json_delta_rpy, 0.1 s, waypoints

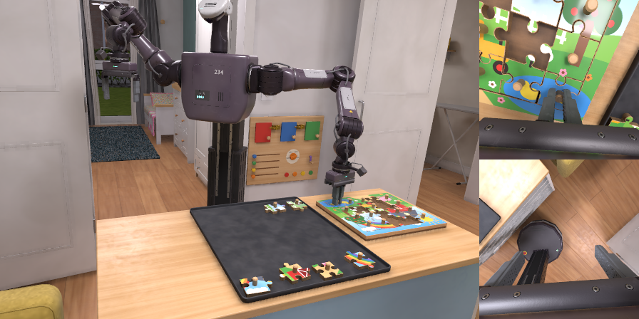R 367 -247 384, 0 0 -100, 0 -100 0, 110. L 159 534 36, -1 0 -100, 76 -65 -1, 11. Base. Camera 1464 525 547, -92 -27 -28, -29 95 5

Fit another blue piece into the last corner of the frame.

{"right": {"position": {"x": -0.2, "y": -0.6, "z": 0.0}, "rotation": {"roll": 0.1, "pitch": -0.1, "yaw": 0.0}}, "left": {"position": {"x": 0.4, "y": 0.7, "z": -0.4}, "rotation": {"roll": -0.4, "pitch": -0.1, "yaw": 0.0}, "grip": 0.33}, "base": {"forward": 0.2, "left": -0.1, "turn_left": 0.0}}
